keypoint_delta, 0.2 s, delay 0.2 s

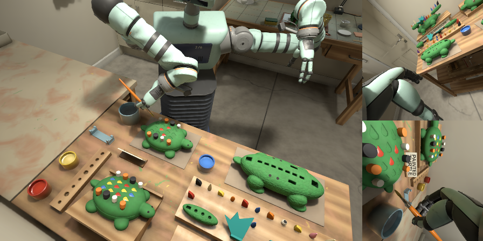R -135 494 528, -63 64 43, -51 7 -86, 8, tips 13 27 105, 20 47 105, 5 48 105. L 426 425 626, 0 100 0, -7 0 100, 81, tips 13 10 103, 18 -89 104, 3 -90 105. Base. Camera 632, 1 74 67, 100 -2 0

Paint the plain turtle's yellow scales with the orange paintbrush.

R410502529522491527525495544t501504499i500498500m500499499 L500500500499500500499500500 B500500500
